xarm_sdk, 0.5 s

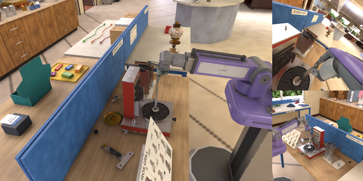R 571 -14 377, 10 0 -99, 2 -100 0, 0, tips 20 37 123, 19 60 122, 7 32 70, -8 29 64, -18 31 56. Base. Camera 479 1007 1021, 19 -79 -59, -97 -23 -1
arm.set_servo_cartesian([571.2, -13.8, 376.6, -180.0, -5.9, 1.1])
arm.set_gripper_position(0)
arm.move_thumb(19.6, 36.6, 123.2)
arm.move_index(19.4, 59.9, 122.2)
arm.move_middle(7.1, 32.4, 69.9)
arm.move_ring(-8.1, 28.7, 63.8)
arm.move_little(-17.7, 31.0, 55.8)
base.move(0.0, 0.0, 0.0)

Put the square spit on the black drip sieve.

arm.set_servo_cartesian([571.6, -13.6, 374.6, -179.9, -5.8, 1.1])
arm.set_gripper_position(67)
arm.move_thumb(17.6, 25.9, 121.6)
arm.move_index(18.7, 70.7, 123.5)
arm.move_middle(7.1, 33.4, 77.9)
arm.move_ring(-8.3, 28.6, 67.5)
arm.move_little(-17.1, 31.0, 61.5)
base.move(0.0, 0.1, 0.0)
